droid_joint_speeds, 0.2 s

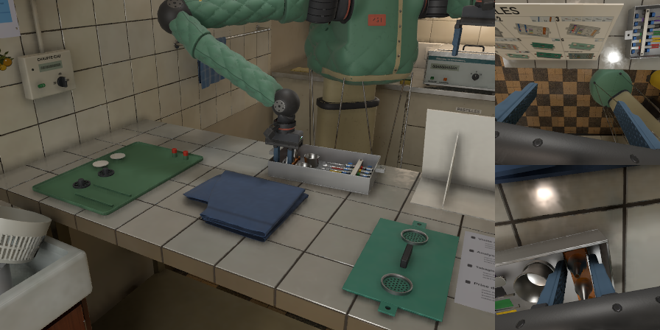R joints 72 86 -106 128 -114 64 84, 470 -483 30, 0 0 -100, -59 -81 0, 32. L joints 93 31 -82 114 -84 98 -151, 657 4 397, 0 0 -100, -81 -59 0, 110. Torso joints 856. Base. Camera 1707 -849 589, -90 18 -40, 20 98 0

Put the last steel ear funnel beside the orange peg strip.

[0.00, 0.00, 0.00, 0.00, 0.00, 0.00, 0.00, 0.64, 0.00, 0.00, 0.00, 0.00, 0.00, 0.00, 0.00, 0.00, 0.000, 0.000, 0.000, 0.00]
